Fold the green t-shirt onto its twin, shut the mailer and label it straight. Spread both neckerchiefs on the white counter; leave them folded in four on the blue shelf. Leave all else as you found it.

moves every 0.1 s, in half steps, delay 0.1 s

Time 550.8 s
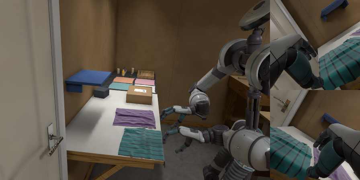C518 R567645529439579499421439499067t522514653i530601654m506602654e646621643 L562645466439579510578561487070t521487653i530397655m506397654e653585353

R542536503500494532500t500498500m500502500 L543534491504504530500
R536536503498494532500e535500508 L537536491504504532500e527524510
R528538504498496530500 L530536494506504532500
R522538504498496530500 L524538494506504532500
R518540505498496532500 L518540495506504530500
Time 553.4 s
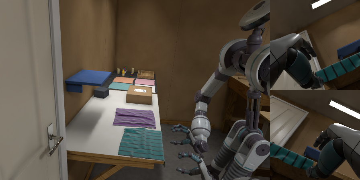C518 R579671530401502488498400499070t521513653i530603655m506604654e656634630 L575670463404503526502600499070t521487653i530397655m506397654e664618376

R487514493498504526500 L488514507508496526500
R486512495496504528500e490526445 L486514505508496528500
R484510495496504528500e502530442 L486512507508496528500
R486512495496504526500e508530439 L484510505508496528500
R484510497498504526500e504526442 L484508505506496526500
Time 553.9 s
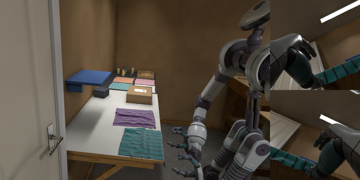C518 R576673529403477491523403502070t521513653i530603655m506604654e653640616 L572672465405477523477597505070t521487653i530397655m506397654e659630390

R484506499498504524500e492518446 L482506503506496524500
R480504501 L478504504505496514500
R474500502498502504500 L474502504502498504500
R470500502 L470498502
R466500502 L468498502
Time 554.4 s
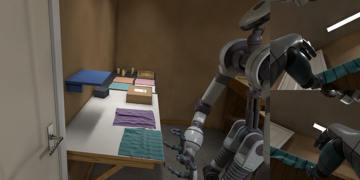C518 R571673529408461494539408503070t521513653i530603655m506604654e651644605 L567673465410461519462592509070t521487653i530397655m506397654e653636401

R464500503 L464500501
R464498503 L464500503
R466500502 L464500503
R470500502 L470500502
R478500502 L478500502
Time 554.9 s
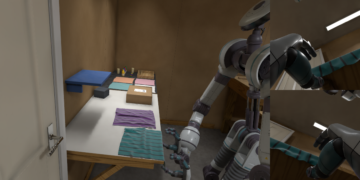C518 R562673530408461494539408503070t521513653i530603655m506604654e646644603 L558673466410461519462592509070t521487653i530397655m506397654e648637404

R484498501 L484498501
R492496501 L492496501
R498492500 L498492500
R500490500 L502490500
R500488500 L502488500
